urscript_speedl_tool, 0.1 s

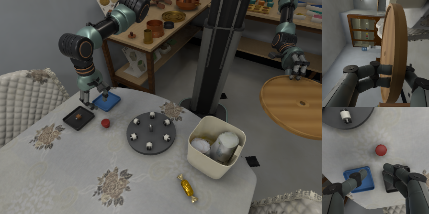R -250 497 472, 0 100 0, -68 0 -74, 32, tips 0 -25 146, 12 23 147, -12 24 147. L 480 394 483, -20 4 -98, 0 100 4, 8, tips 0 45 146, 12 20 117, -12 20 117. Base. Camera 611, -1 75 66, 100 1 0

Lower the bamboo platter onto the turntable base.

speedl(in_tool([0.006, -0.003, -0.003, 0.00, 0.00, 0.00]), a=5) # right
rq_move(191) # right
set_thumb([0.000, 0.000, 0.000]) # right
set_index([0.000, 0.000, 0.000]) # right
set_middle([0.000, 0.000, 0.000]) # right
speedl(in_tool([-0.008, 0.002, 0.001, 0.00, 0.00, 0.00]), a=5) # left
rq_move(255) # left
set_thumb([0.000, 0.000, 0.000]) # left
set_index([0.000, 0.000, 0.000]) # left
set_middle([0.000, 0.000, 0.000]) # left
set_base([-0.008, -0.043, -0.18])
